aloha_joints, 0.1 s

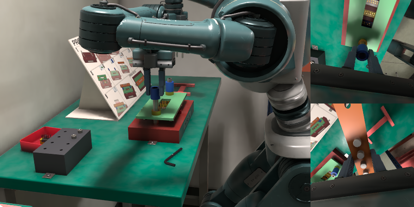R joints 89 79 -69 125 102 -106 -104, 333 -329 199, 0 0 -100, -47 -88 0, 40. L joints 99 27 -91 126 -82 88 9, 309 55 140, 0 0 -100, -100 -1 0, 27. Torso joints 338. Base. Camera 38 1051 456, 25 -91 -32, -97 -25 -3
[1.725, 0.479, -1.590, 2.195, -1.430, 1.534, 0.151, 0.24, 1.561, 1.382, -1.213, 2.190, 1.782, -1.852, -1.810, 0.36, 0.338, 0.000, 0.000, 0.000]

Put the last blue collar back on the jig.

[1.716, 0.479, -1.599, 2.197, -1.446, 1.528, 0.153, 0.00, 1.562, 1.381, -1.212, 2.190, 1.783, -1.854, -1.810, 0.27, 0.338, 0.000, 0.000, 0.000]
